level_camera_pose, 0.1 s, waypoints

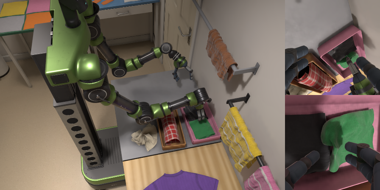R 319 1327 845, 17 96 -23, 18 -26 -95, 42, tips 0 -31 146, 12 29 147, -12 29 147. L 238 1225 1078, 26 87 -42, 85 -41 -32, 80, tips 0 49 145, 12 -48 147, -12 -49 147. Base. Camera 1397, -3 79 61, 100 3 0
R580832461517596477518474405042t500500500i500500500m500500500 L560806520526587458585459468080t500500500i500500500m500500500 B500500500

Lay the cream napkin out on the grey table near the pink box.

R577818460518597486519482403043i500501501m500501500
